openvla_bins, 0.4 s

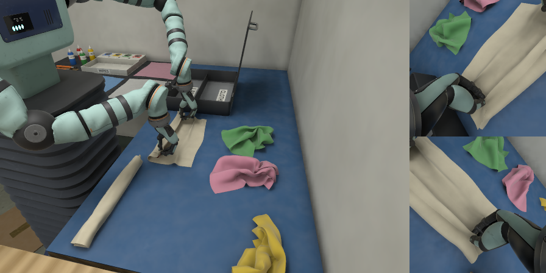R -143 44 798, -48 64 60, 85 52 11, 0, tips 13 36 102, 17 47 104, 4 46 104. L -90 -81 971, -48 65 59, -85 -51 -13, 0, tips 13 -37 102, 18 -46 105, 3 -46 104. Base. Camera 527, 0 -81 -58

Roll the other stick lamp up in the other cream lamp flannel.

129 130 129 128 127 129 0 128 128 128 128 128 128 128 128 128 130 130 129 128 127 129 0 128 128 128 128 128 128 128 128 128 128 128 128
